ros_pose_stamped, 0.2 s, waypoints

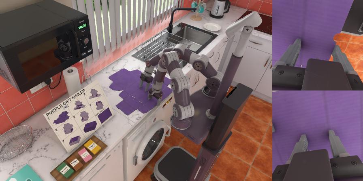R 533 -3 928, 0 31 -95, 100 -1 0, 55. L 377 48 922, 8 0 -100, -100 0 -8, 80. Base. Camera -305 1007 2137, 49 -54 -69, -72 -69 2
right_pose: {position: {x: 0.5329, y: -0.0026, z: 0.9284}, orientation: {x: -0.702, y: -0.695, z: -0.111, w: 0.110}}
right_gripper: {position: 0.0550}
left_pose: {position: {x: 0.3769, y: 0.0483, z: 0.9222}, orientation: {x: -0.706, y: 0.707, z: -0.027, w: 0.028}}
left_gripper: {position: 0.0804}
base: {forward: 0.0000, left: 0.0000, turn_left: 0.000}

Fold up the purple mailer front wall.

right_pose: {position: {x: 0.5333, y: -0.0020, z: 0.9201}, orientation: {x: -0.702, y: -0.694, z: -0.111, w: 0.112}}
right_gripper: {position: 0.0551}
left_pose: {position: {x: 0.3830, y: 0.0482, z: 0.9227}, orientation: {x: -0.706, y: 0.707, z: -0.026, w: 0.026}}
left_gripper: {position: 0.0800}
base: {forward: 0.0001, left: -0.0001, turn_left: 0.000}
